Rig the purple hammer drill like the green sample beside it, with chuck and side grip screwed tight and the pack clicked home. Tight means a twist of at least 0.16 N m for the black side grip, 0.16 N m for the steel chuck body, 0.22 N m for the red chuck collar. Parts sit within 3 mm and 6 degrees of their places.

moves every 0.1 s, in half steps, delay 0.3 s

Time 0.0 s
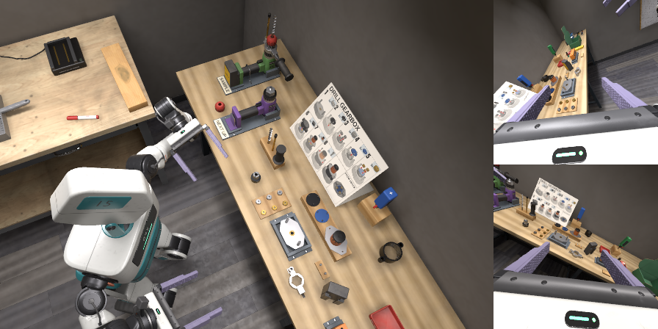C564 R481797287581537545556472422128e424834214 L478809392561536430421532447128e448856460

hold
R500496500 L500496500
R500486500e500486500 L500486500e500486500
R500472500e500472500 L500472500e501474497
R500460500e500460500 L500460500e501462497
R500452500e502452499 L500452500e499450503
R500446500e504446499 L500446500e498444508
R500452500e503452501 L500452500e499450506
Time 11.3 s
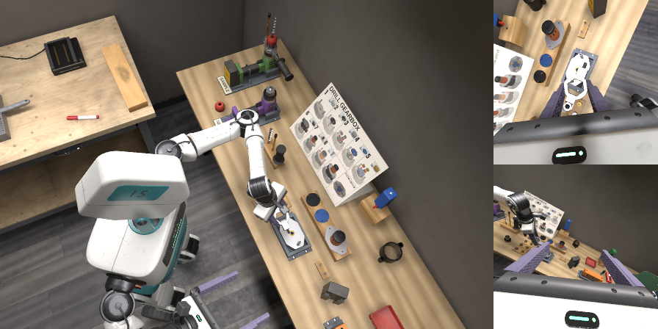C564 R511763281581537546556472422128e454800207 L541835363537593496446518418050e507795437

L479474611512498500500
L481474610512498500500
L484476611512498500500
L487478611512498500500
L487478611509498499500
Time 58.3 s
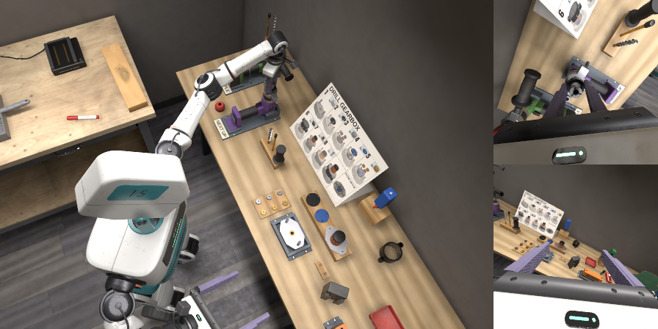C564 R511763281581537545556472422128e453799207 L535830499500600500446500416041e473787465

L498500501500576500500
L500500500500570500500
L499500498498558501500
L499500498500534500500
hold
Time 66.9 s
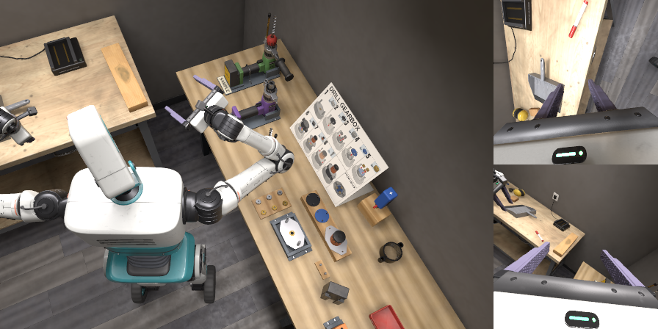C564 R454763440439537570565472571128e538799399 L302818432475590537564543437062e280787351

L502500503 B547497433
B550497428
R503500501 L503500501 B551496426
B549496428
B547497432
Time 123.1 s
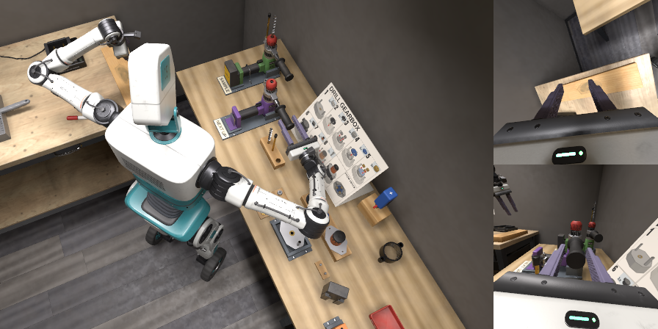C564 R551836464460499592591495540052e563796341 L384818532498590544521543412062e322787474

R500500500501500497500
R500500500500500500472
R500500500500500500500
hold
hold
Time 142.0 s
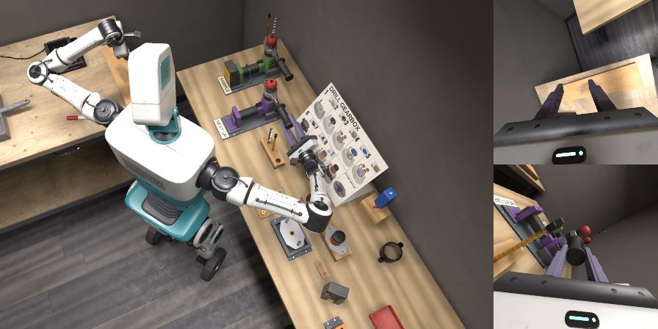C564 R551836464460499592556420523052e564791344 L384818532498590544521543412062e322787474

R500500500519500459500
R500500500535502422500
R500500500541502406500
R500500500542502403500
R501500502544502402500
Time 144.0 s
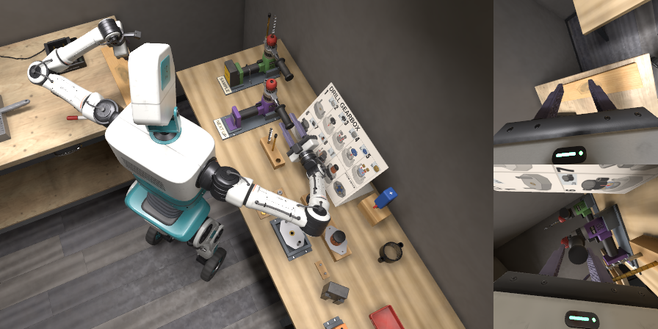C564 R551836464460499592452586480052e563795342 L384818532498590544521543412062e322787474

R500500500544502402500
R500500500544502402500
R500500500544502402500
R500500500543502401500
R500500500543502401500
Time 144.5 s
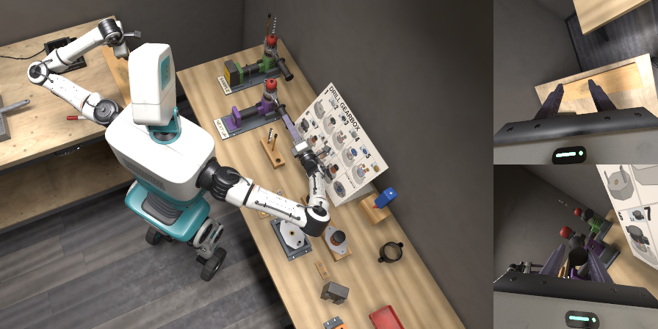C564 R551836464460498592540589519052e563795342 L384818532498590544521543412062e322787474

R500500500539500410500
R500500500525500443500
hold
hold
R500500500501500502472
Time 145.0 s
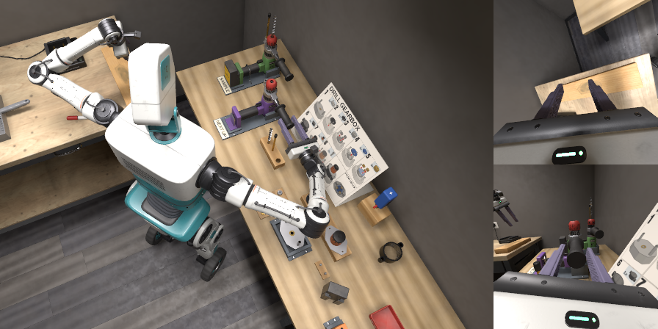C564 R551836464460499591590516540052e563796341 L384818532498590544521543412062e322787474

hold
hold
hold
hold
hold
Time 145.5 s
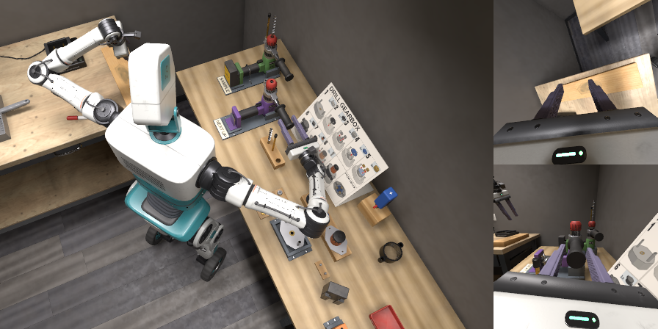C564 R551836464460498591591512540052e563797341 L384818532498590544521543412062e322787474

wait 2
R500500500482500538500
R500500500463498579500
R497504499456498598500e504492507
R497502499456498600500
R497500499454498602500
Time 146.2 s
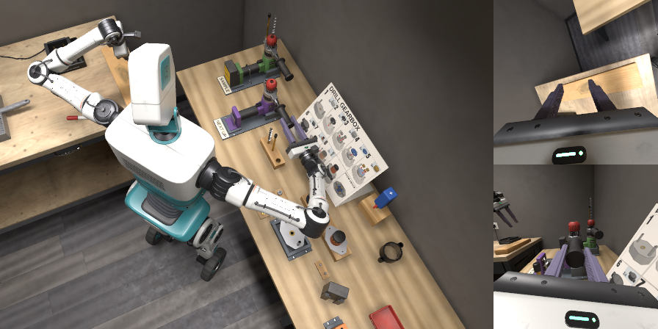C564 R551836465460499592587530539041e563796341 L384818532498590544521543412062e322787474

R497500499454498602500
R497500499456498600500
R497498499456498600500
R498500501456498600500
R498500501454500602500
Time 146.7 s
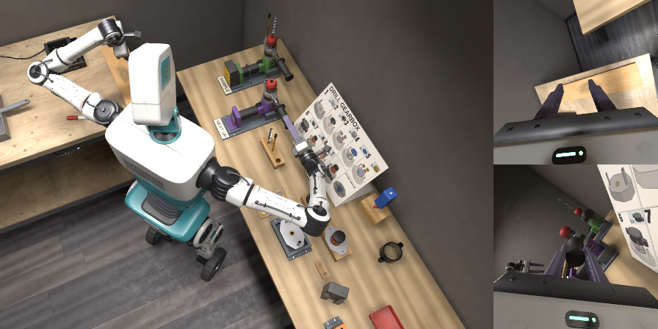C564 R551836464459499591518598509041e563795342 L384818532498590544521543412062e322787474

R498500501456500600500
R498500501455498599500
R501500502459498591500
R501500502464498583500
R500500500465498578500e503494505
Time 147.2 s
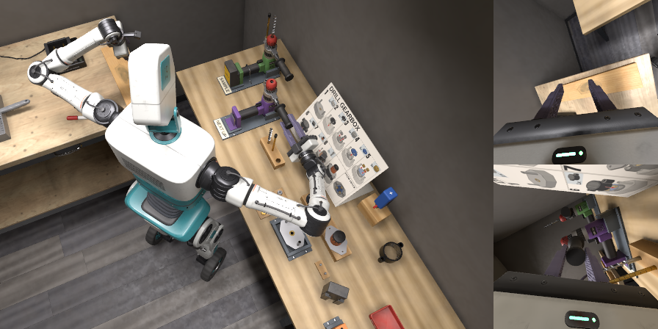C564 R551836464460498592442578476042e563795342 L384818532498590544521543412062e322787474

R500500500468498571500
R498500501470500565500
R498502501476500554500
R500502500484500534500
R500502500492500517500
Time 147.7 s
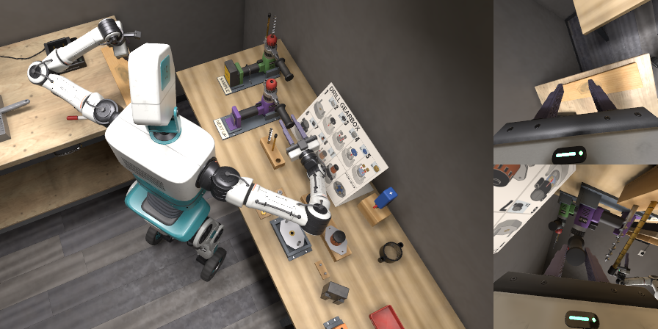C564 R551836464459499591409509460041e564794343 L384818532498590544521543412062e322787474

hold
hold
R500500500499500506520
hold
hold
hold
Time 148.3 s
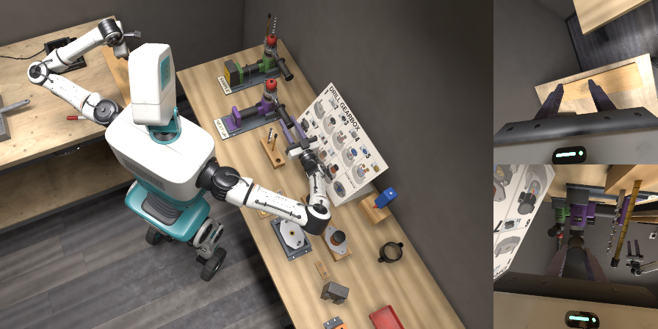C564 R551836464460499592409495460040e564794343 L384818532498590544521543412062e322787474

hold
hold
hold
hold
R500500500517500460500
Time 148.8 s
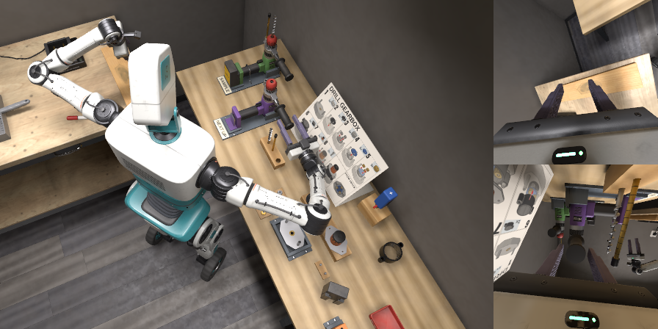C564 R551836464460498592409492460060e564794343 L384818532498590544521543412062e322787474

R500500500535500418500
R501500502542502403500
R500500500543502405500
R500500500543502405500
R500500500544502402500
R500500500544502402500e501498502
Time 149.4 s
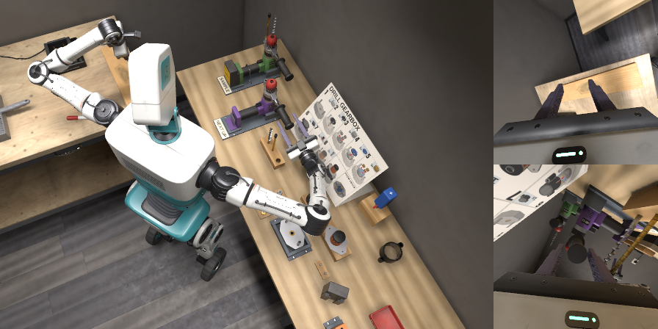C564 R551836465459499591417543464060e563794342 L384818532498590544521543412062e322787474

R500500500542502403500
R500500500542502403500
R500502500539502410500
R500500500525500443500
hold
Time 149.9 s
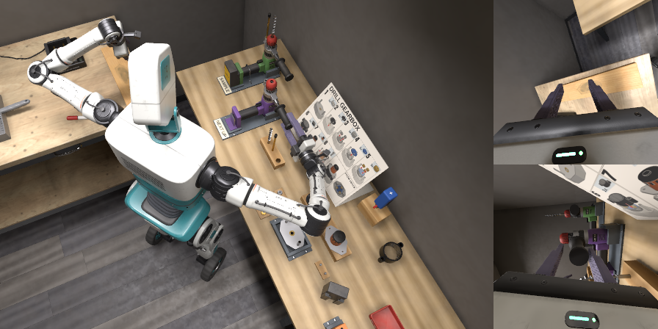C564 R551836465460499592497600500060e563795342 L384818532498590544521543412062e322787474

R500500500502500496500
hold
hold
R513500472
R527500442
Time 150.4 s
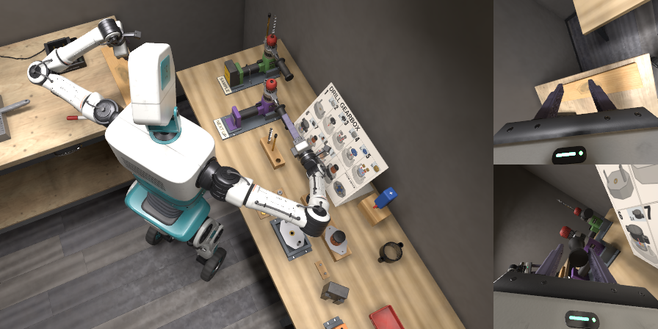C564 R551836465460499591531594515060e563795342 L384818532498590544521543412062e322787474

R535500425
R534502420
R534502420
R534502420
R534502420
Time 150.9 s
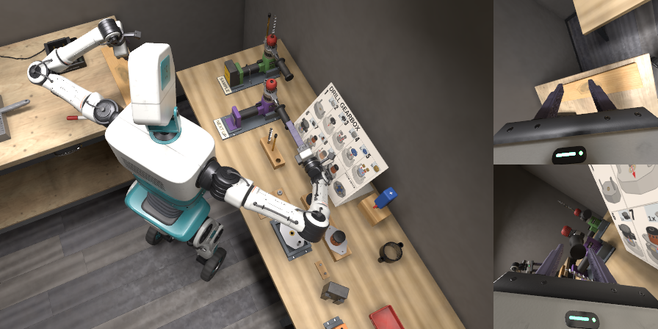C564 R556836454460499592531594515060e561793336 L384818532498590544521543412062e322787474

R535502422
R535500422499500498500e484490472
R530500428497500492471e483490470
R511498455494498480500e479486471
R494496483490498470500e476480470
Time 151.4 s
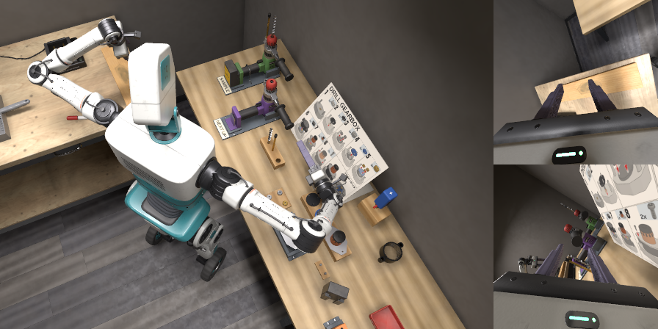C564 R565836432460499592531594515060e556788327 L384818532498590544521543412062e322787474

R482496502490496466500e477484472
R480498510489496464500
R480496513487494465500
R478496514487494465500
R478496514488492467500
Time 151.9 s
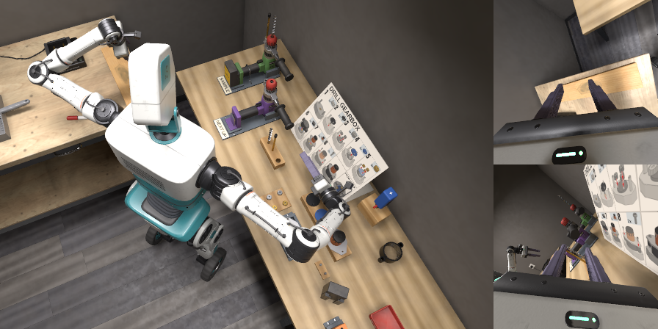C564 R567836422460513591549586509035e550784319 L384818532498590544521543412062e322787474

R477496513488490467500
R477498513488490467500
R478496514488488467500
R480496513486488468500
R480496513486486468500
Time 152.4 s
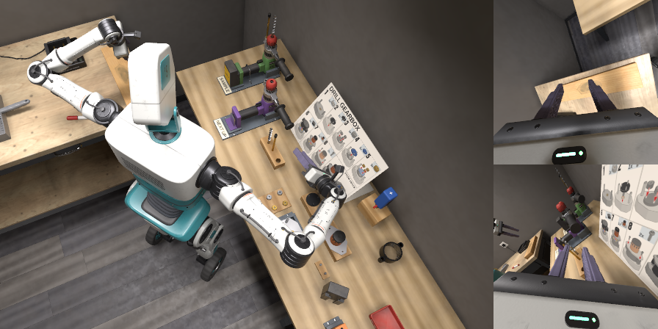C564 R561835426462537585574567505031e545779314 L384818532498590544521543412062e322787474

R479496511486484468500
R479496511488484470500
R479494511486482471500
R479494511486482471500
R479496511487480473500
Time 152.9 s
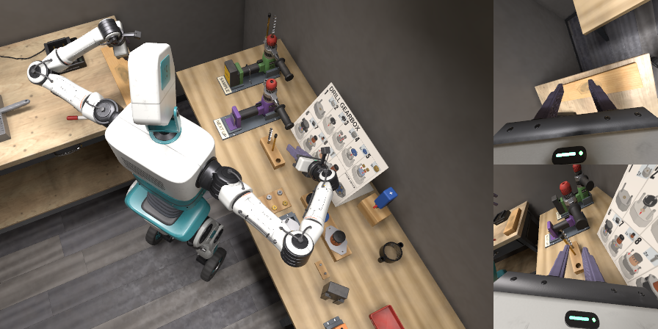C564 R555834430467560573592539509031e545775315 L384818532498590544521543412062e322787474

R478496510485480474500
R478494510484478475500
R480494510484478475500
R480494510484478475500
R482494509485478477500
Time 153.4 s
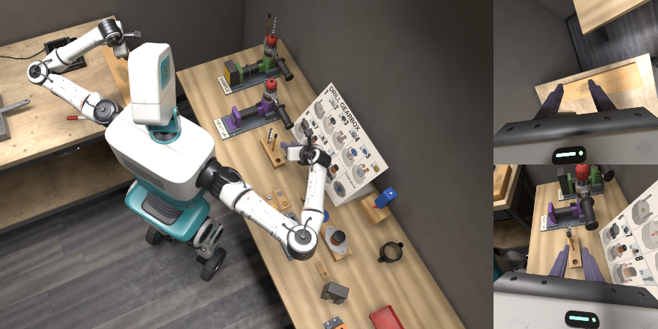C564 R549832433474577558596516523031e551777321 L384818532498590544521543412062e322787474

R486494507488482482500
R490496507490486488500
R493498504494492494500
hold
hold
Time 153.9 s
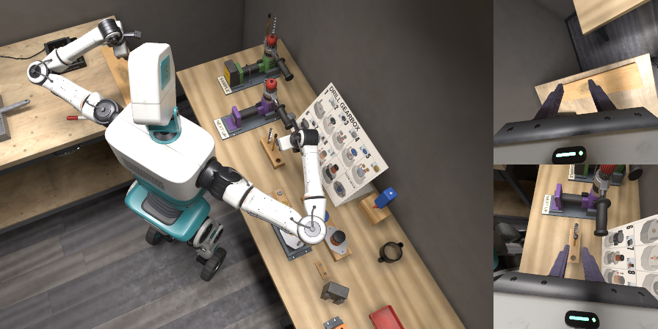C564 R544831435481588544592501538031e559786332 L384818532498590544521543412062e322787474

R499500498500500500500
hold
R497510507
R493530514
R490544521500498500500
R489546524
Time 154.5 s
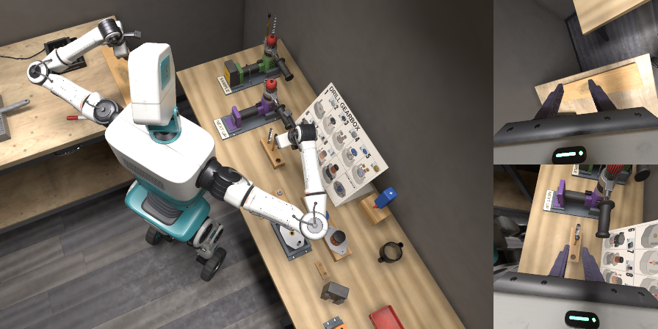C564 R544830435482590540591500542031e561788335 L384818532498590544521543412062e322787474

R491544523
R491542520
R493540519
R492540517
R492538517
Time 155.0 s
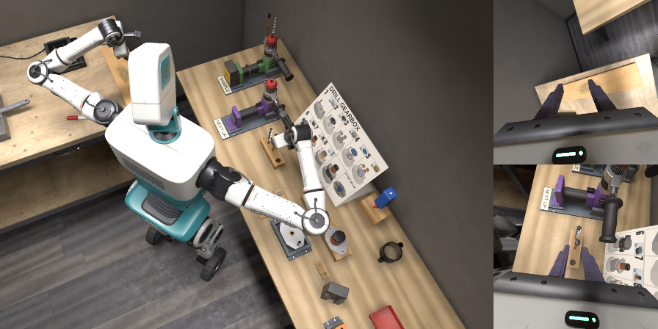C564 R541842441481590540590500543031e563794341 L384818532498590544521543412062e322787474

R492538517
R494528513
hold
R500502500
R499500498500500500468
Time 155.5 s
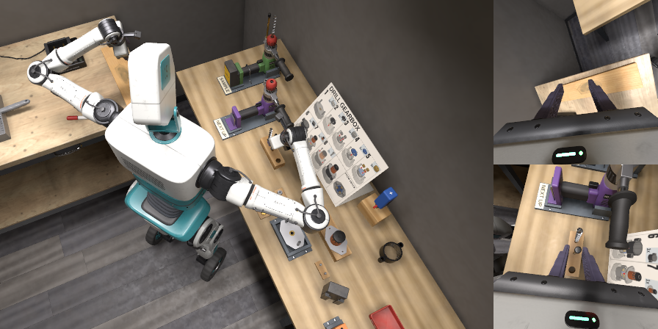C564 R539852446481590540591500542031e564799345 L384818532498590544521543412062e322787474

hold
hold
hold
hold
hold
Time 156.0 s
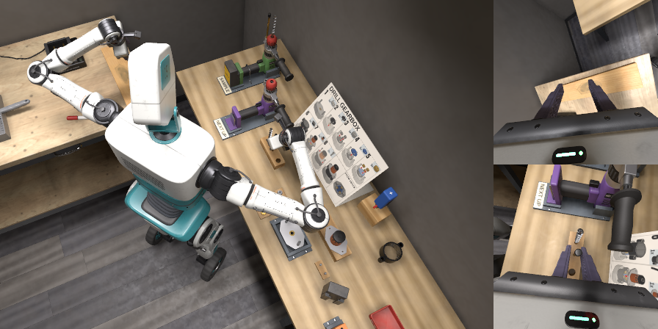C564 R539853446481590540591500542007e564799345 L384818532498590544521543412062e322787474

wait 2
R500468500
R500434500
R501416502
R502410503
R503406508500502500500
R503406512499502498500
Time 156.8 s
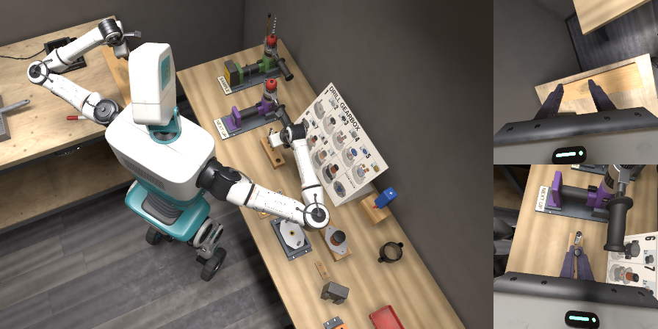C564 R539844446481590540591500542007e564798347 L384818532498590544521543412062e322787474

R506406520501502497500
R511408531501504494500
R518418550500508493500
R524430570502510492500e504474598
R523440587503512491500e498458589
